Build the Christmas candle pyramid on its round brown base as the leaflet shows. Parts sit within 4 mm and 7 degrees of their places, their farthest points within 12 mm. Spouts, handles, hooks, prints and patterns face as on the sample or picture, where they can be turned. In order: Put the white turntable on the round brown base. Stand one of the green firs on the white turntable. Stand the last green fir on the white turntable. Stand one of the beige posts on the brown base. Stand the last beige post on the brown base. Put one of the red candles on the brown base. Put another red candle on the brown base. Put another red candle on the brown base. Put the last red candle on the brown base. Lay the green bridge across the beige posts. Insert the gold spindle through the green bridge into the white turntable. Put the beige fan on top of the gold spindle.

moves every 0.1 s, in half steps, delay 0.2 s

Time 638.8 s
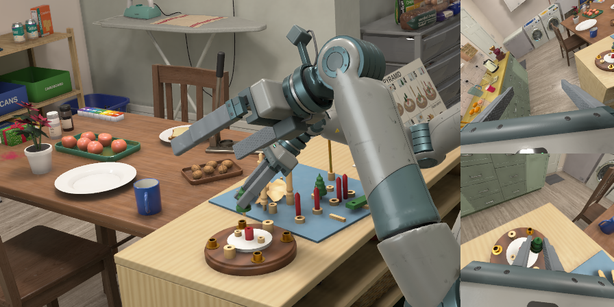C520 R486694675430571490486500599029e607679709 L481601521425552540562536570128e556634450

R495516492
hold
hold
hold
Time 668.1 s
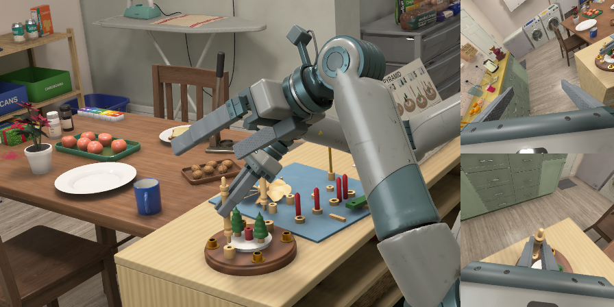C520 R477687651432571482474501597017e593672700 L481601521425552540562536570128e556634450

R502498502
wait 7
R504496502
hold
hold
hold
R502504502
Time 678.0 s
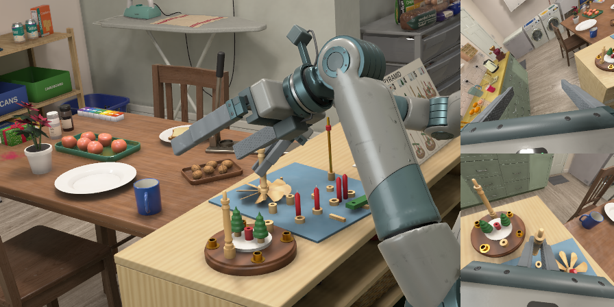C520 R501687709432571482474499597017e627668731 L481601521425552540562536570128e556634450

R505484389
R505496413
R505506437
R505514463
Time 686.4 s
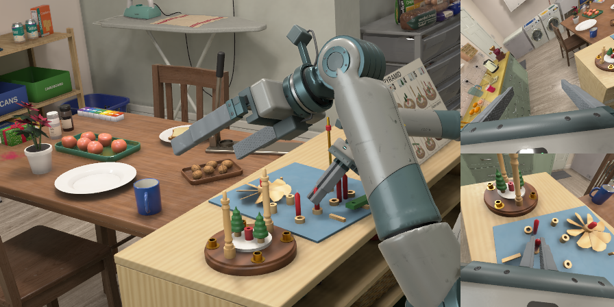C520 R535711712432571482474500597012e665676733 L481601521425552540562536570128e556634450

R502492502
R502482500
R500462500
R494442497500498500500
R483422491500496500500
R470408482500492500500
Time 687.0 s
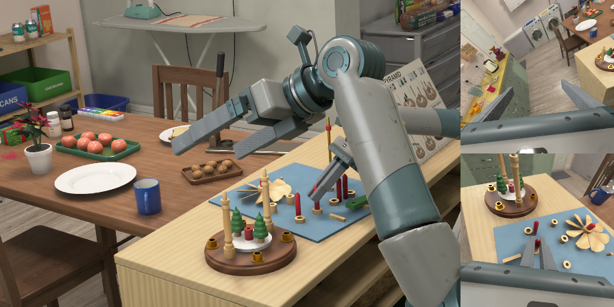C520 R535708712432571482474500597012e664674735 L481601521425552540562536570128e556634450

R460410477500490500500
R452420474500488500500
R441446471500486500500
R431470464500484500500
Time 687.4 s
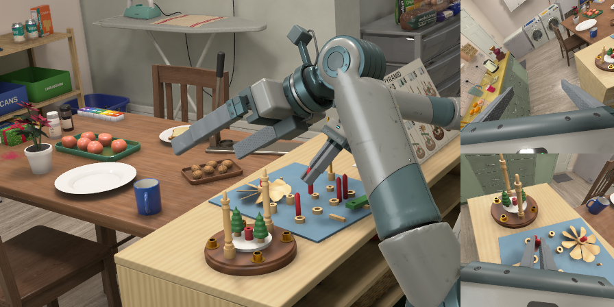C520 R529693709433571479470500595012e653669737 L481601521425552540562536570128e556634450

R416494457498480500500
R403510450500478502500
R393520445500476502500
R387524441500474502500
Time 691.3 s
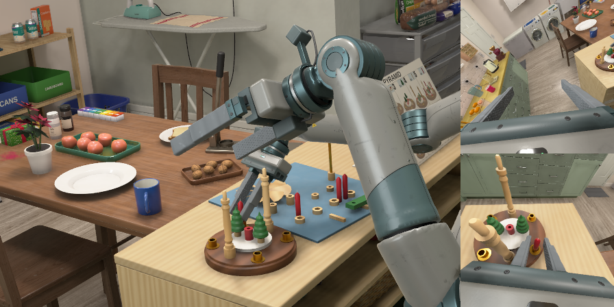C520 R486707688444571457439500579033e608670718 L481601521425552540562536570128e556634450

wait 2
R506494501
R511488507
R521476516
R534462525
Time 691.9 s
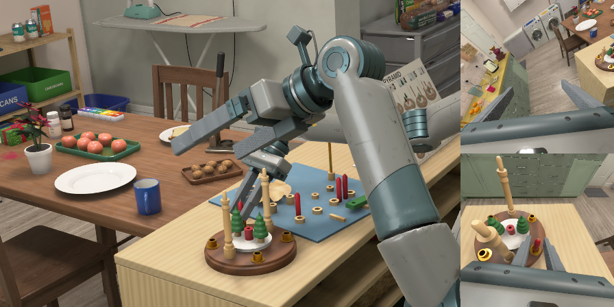C520 R486706688444571457439500579033e609670718 L481601521425552540562536570128e556634450

R551452534500504500500
R568448541500506500500
R584454545500510500500e578502546
R598464548500514500503
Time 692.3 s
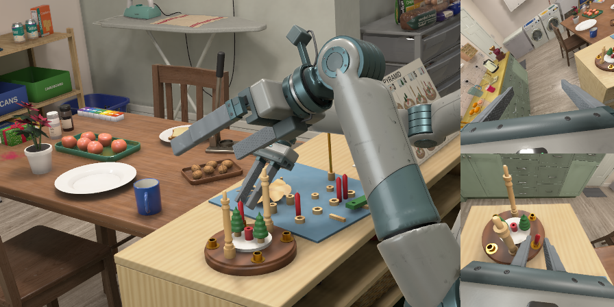C520 R494699693443571458441500580033e616669724 L481601521425552540562536570128e556634450

R606476547500518500500
R610484547500520500500
R606492541498520500500
R596498538498518500500
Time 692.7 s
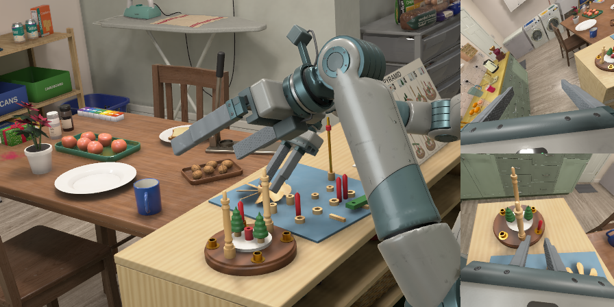C520 R511694701439571465449499586036e634670732 L481601521425552540562536570128e556634450

R581510531498516500500
R564520527500512500500
R550532520500510500500
R537536515
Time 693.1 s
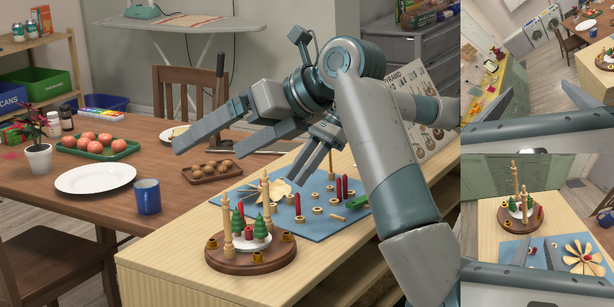C520 R526695707435571471458500591036e651670736 L481601521425552540562536570128e556634450

R527532510500504500500
R517522507
R508510503500502500500
hold
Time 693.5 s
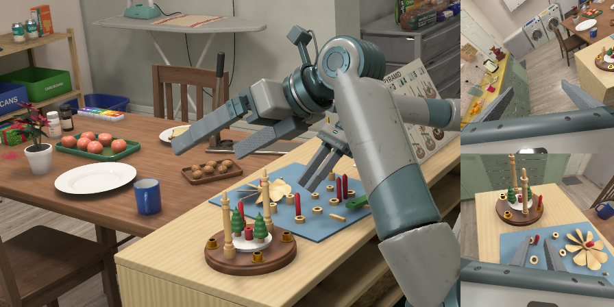C520 R531701709435571473461500592036e658671736 L481601521425552540562536570128e556634450

hold
hold
R498504498
R492512495
R479524490
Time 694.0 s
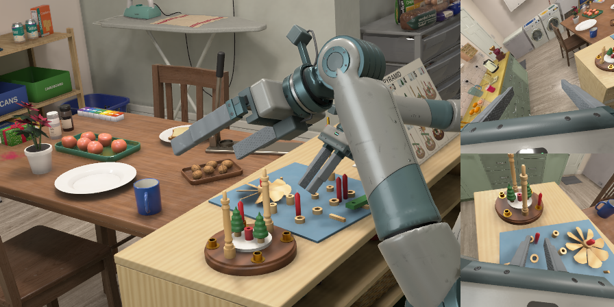C520 R531702709435571473462500592036e658671736 L481601521425552540562536570128e556634450

R471534486
R467536485
R469534487
R475528490
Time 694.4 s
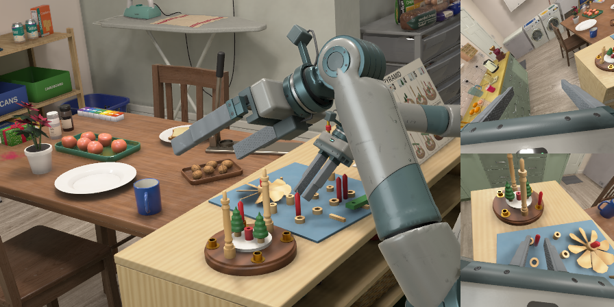C520 R527707707435571473462500592036e654675733 L481601521425552540562536570128e556634450

R483518491
R492510497
hold
hold
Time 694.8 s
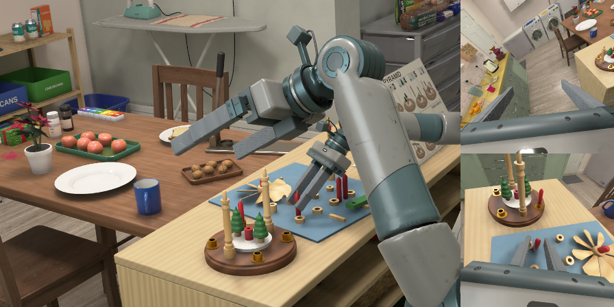C520 R523711706435571473462500592036e651677731 L481601521425552540562536570128e556634450

hold
R504498500500500500464
hold
hold
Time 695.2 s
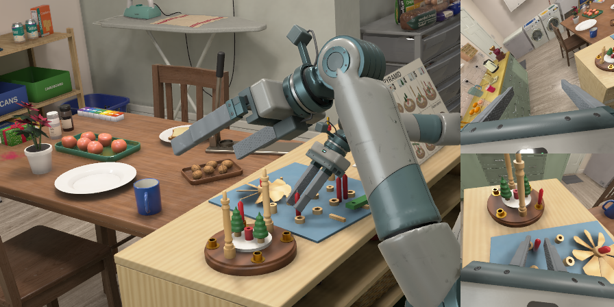C520 R523711706435571473462500592021e650677731 L481601521425552540562536570128e556634450

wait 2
R502492502
R502482500
R500464496
R497446490
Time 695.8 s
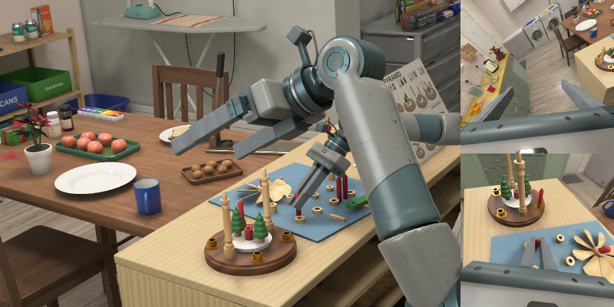C520 R523711706435571473462500592012e650677731 L481601521425552540562536570128e556634450

R490424477
R485410463
R477400446
R472396434
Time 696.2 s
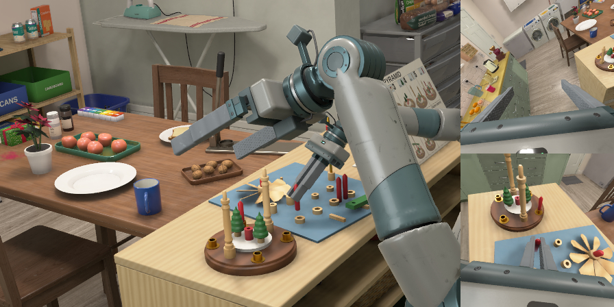C520 R522701703435571473462500592012e646674733 L481601521425552540562536570128e556634450

R468394426
R468394424
R470402426
R472412432
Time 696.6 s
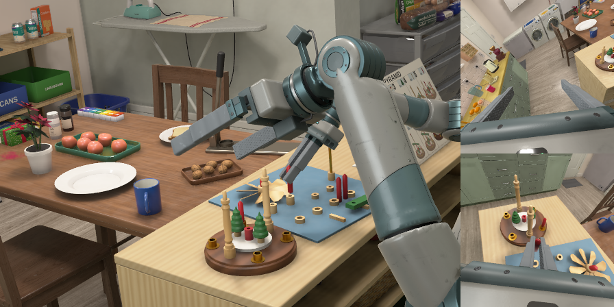C520 R517686694435571473462500592012e637670733 L481601521425552540562536570128e556634450

R475434438
R475460442
R475494438
R472520430
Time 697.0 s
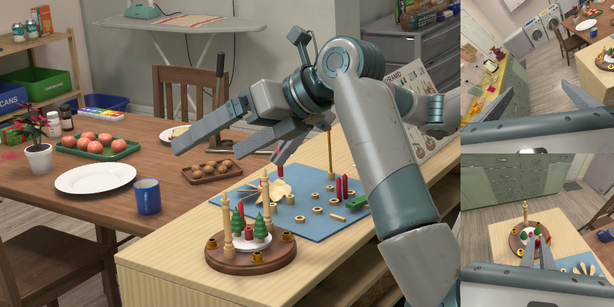C520 R511669680435571473462500592012e619665729 L481601521425552540562536570128e556634450

R465542419
R460558409
R458572405
R460578407
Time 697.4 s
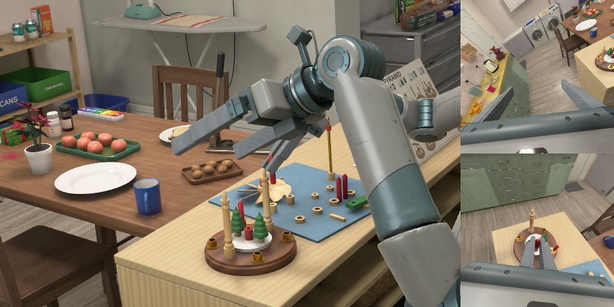C520 R505673667435571473462500592012e611669721 L481601521425552540562536570128e556634450

R465582415
R470582424
R477574442
R484564457
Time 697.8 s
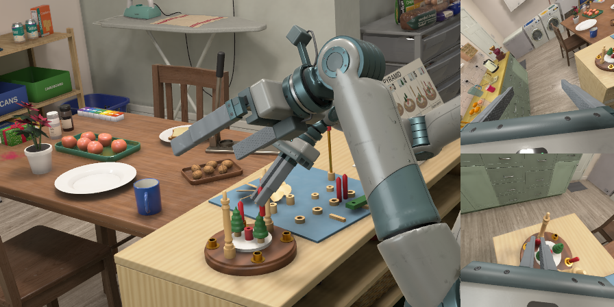C520 R497688651435571473462500592012e606677709 L481601521425552540562536570128e556634450

R492546477
R499530488
R502514498
hold
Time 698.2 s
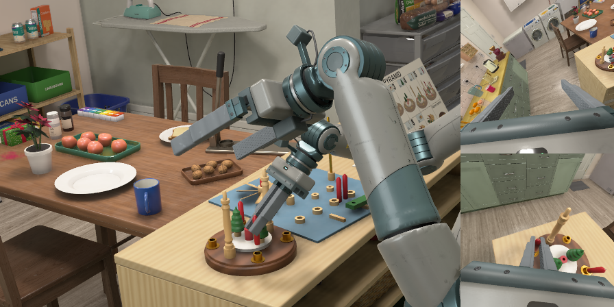C520 R494698644435571473462500592012e606682704 L481601521425552540562536570128e556634450

hold
hold
hold
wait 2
R502504502
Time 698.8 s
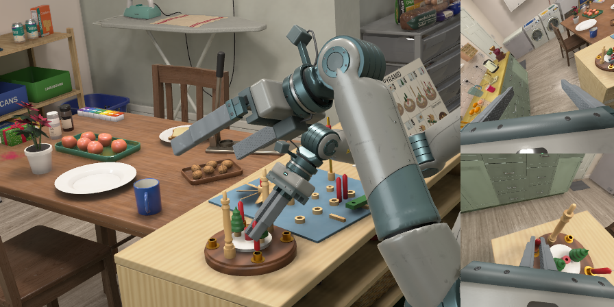C520 R494700644435571473462500592012e606682704 L481601521425552540562536570128e556634450

R500510502
R500516502
R502518500
R504520500
R504520500
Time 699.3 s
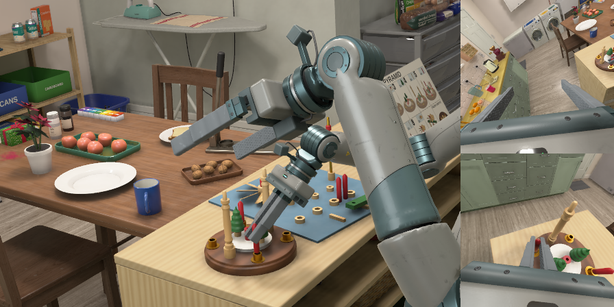C520 R493702644435571473462500592012e606683703 L481601521425552540562536570128e556634450

R502522502
R502520502
R502514502
hold
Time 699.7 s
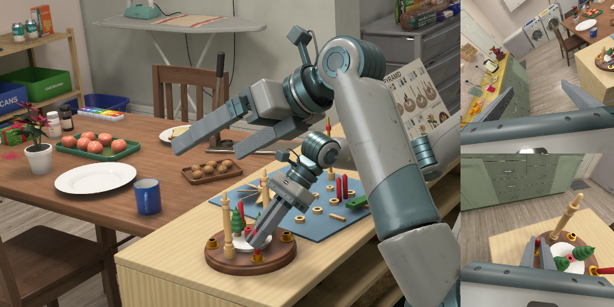C520 R494706644435571473462500592012e608684703 L481601521425552540562536570128e556634450

hold
hold
R502502502502500500521
R502500502
R500496500500500500500
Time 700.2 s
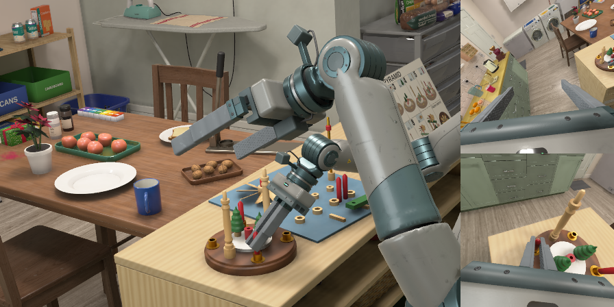C520 R494707644435571473462500592013e608685703 L481601521425552540562536570128e556634450

R502492500
hold
hold
hold
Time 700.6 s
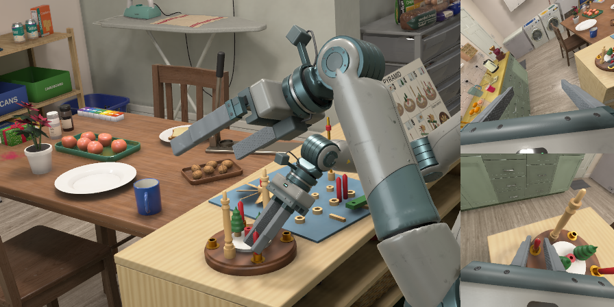C520 R494707644435571473462500592033e608685703 L481601521425552540562536570128e556634450

R506494501
R512488505
R525472510
R538456519
R549436530
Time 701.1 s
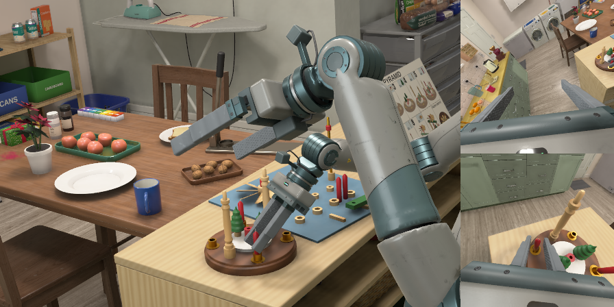C520 R495706644435571473462500592033e609684704 L481601521425552540562536570128e556634450

R554422544
R549410558
R542404569500498500500
R534402575
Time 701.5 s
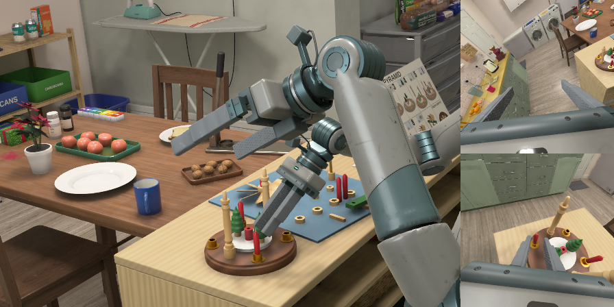C520 R502695650434571473462499592033e612680712 L481601521425552540562536570128e556634450

R529402580500496500500
R527408582
R527422584500496500500
R527446584
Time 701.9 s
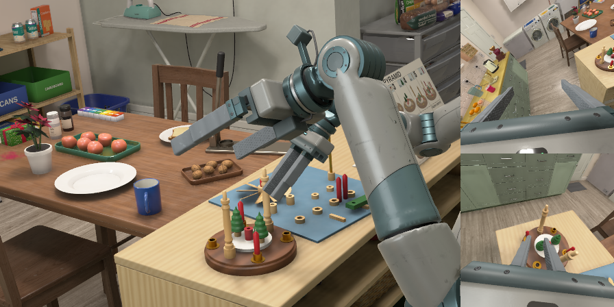C520 R508678663435571473461499592033e615670723 L481601521425552540562536570128e556634450

R527472586500496500503
R530500590
R534520593500496500500
R543532601
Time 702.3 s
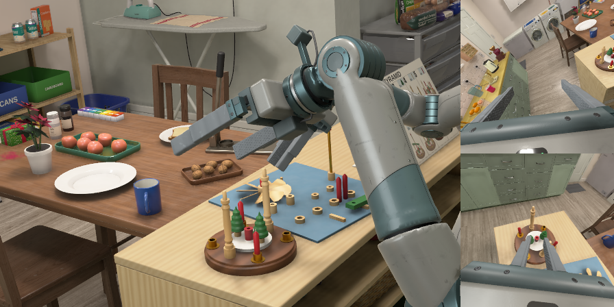C520 R513669678435571471459499591036e623664731 L481601521425552540562536570128e556634450

R553538604500496500500e591504531
R565540605
R573538600500496500500
R582536595500496500500
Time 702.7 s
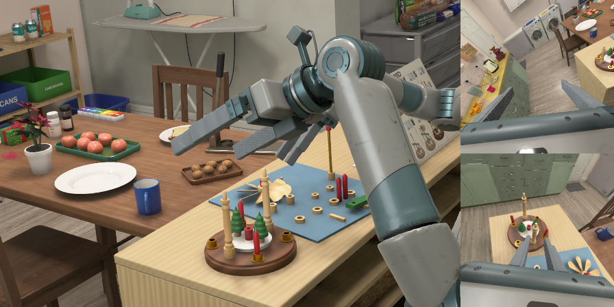C520 R520675695436571470457499590036e639664737 L481601521425552540562536570128e556634450

R588536591500496500500
R595536584500496500500
R599536578500496500500
R603534576500496500500
